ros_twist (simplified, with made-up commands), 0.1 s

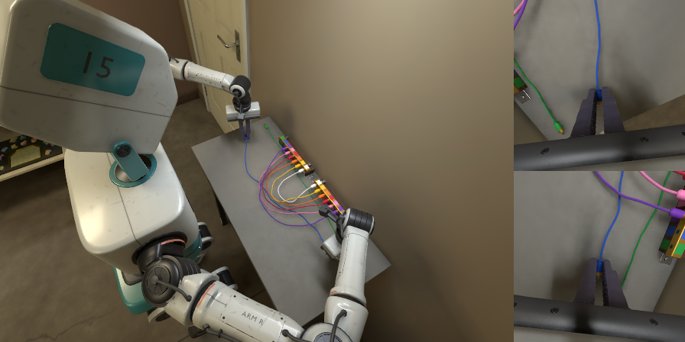R 480 -332 860, 4 1 -100, 100 7 4, 11. L 482 255 858, 3 -1 -100, -92 39 -4, 11. Base. Camera 140 -423 1693, 29 49 -82, 86 -51 0

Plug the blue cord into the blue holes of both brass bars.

right_twist: {linear: {x: 0.034, y: 0.084, z: 0.055}, angular: {x: 0.14, y: -0.39, z: 1.47}}
right_gripper: {position: 0.000}
left_twist: {linear: {x: 0.039, y: -0.111, z: 0.058}, angular: {x: -0.25, y: -0.30, z: -1.20}}
left_gripper: {position: 0.000}
cmd_vel: {linear: {x: 0.000, y: 0.000}, angular: {z: 0.00}}
